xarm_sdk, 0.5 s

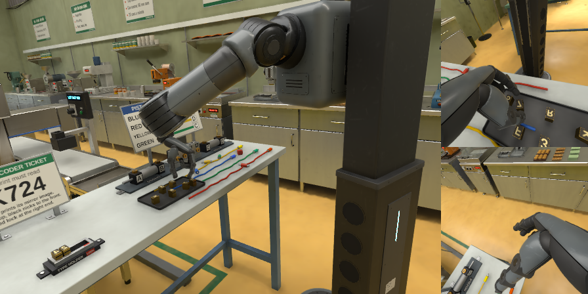R 502 -293 348, 43 60 -68, 49 -78 -38, 96, tips 17 -13 122, 29 106 123, 6 107 125, -18 107 121. L 386 334 58, -27 25 -93, 48 87 9, 19, tips 17 -22 123, 26 -71 125, 6 -44 75, -13 -40 67. Base. Camera -502 706 445, 82 -49 -30, -53 -84 -8
right.set_servo_cartesian([501.6, -293.1, 347.6, -150.7, -38.9, 12.5])
right.set_gripper_position(850)
right.move_thumb(16.8, -12.7, 121.9)
right.move_index(29.1, 106.0, 123.5)
right.move_middle(5.6, 107.0, 124.6)
right.move_ring(-18.0, 106.8, 121.1)
left.set_servo_cartesian([386.2, 333.9, 57.7, 174.3, -20.8, 153.3])
left.set_gripper_position(166)
left.move_thumb(17.0, -22.2, 123.3)
left.move_index(25.7, -70.9, 124.6)
left.move_middle(5.6, -43.9, 74.7)
left.move_ring(-13.1, -40.1, 66.8)
base.move(0.0, 0.0, 0.0)

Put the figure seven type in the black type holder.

right.set_servo_cartesian([501.6, -293.2, 347.5, -150.7, -38.9, 12.5])
left.set_servo_cartesian([381.4, 327.7, 43.0, 174.3, -20.8, 153.4])
left.set_gripper_position(169)
left.move_thumb(16.9, -22.4, 123.3)
left.move_index(25.9, -71.0, 124.6)
left.move_middle(5.6, -44.2, 74.5)
left.move_ring(-13.1, -40.1, 66.9)
